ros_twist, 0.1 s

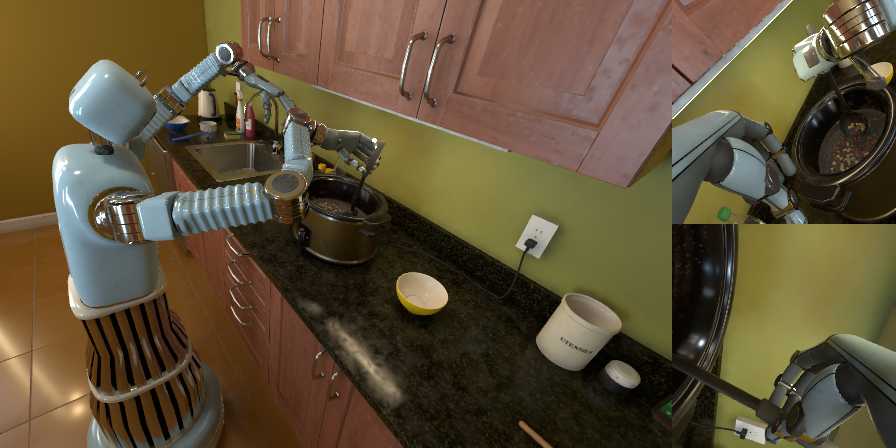R 670 -247 330, 4 -89 -45, 100 6 -2, 16, tips 17 72 126, 25 105 127, 7 105 127, -12 105 122, -28 101 106. L 555 115 384, 0 0 -100, -71 71 0, 46, tips 16 -58 127, 25 -120 127, 6 -121 127, -11 -121 123, -27 -124 106. Camera 25 -849 652, 58 63 -52, 78 -61 13

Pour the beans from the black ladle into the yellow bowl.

right_twist: {linear: {x: -0.002, y: 0.089, z: 0.023}, angular: {x: -0.69, y: -0.07, z: -0.01}}
right_gripper: {position: 0.001}
right_thumb: {thumb_x: 0.000, thumb_y: 0.000, thumb_z: 0.000}
right_index: {index_x: 0.000, index_y: 0.000, index_z: 0.000}
right_middle: {middle_x: 0.000, middle_y: 0.000, middle_z: 0.000}
right_ring: {ring_x: 0.000, ring_y: 0.000, ring_z: 0.000}
right_little: {little_x: 0.000, little_y: 0.000, little_z: 0.000}
left_twist: {linear: {x: 0.000, y: 0.000, z: 0.000}, angular: {x: 0.00, y: 0.00, z: 0.00}}
left_gripper: {position: 0.046}
left_thumb: {thumb_x: 0.000, thumb_y: 0.000, thumb_z: 0.000}
left_index: {index_x: 0.000, index_y: 0.000, index_z: 0.000}
left_middle: {middle_x: 0.000, middle_y: 0.000, middle_z: 0.000}
left_ring: {ring_x: 0.000, ring_y: 0.000, ring_z: 0.000}
left_little: {little_x: 0.000, little_y: 0.000, little_z: 0.000}
